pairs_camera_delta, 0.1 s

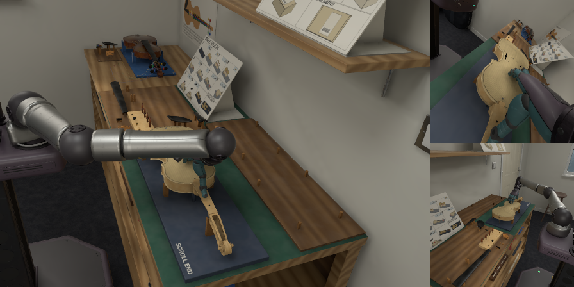R -61 111 1123, -9 83 56, -37 -55 75, 96, tips 15 -37 106, 21 131 106, 4 136 105, -13 131 104, -31 125 83. Base. Camera 775, 8 -85 -52

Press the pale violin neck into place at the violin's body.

position x=-1 y=+7 z=+4 rotation rx=-2.5 ry=-0.2 rz=-0.7 thumb thumb_x=-1 thumb_y=+1 thumb_z=+1 index index_x=+1 index_y=-3 index_z=+2 middle middle_x=+1 middle_y=-13 middle_z=+8 ring ring_x=+0 ring_y=+0 ring_z=+0 little little_x=+0 little_y=+0 little_z=+0 | base forward=+0 left=+0 turn_left=+0.0
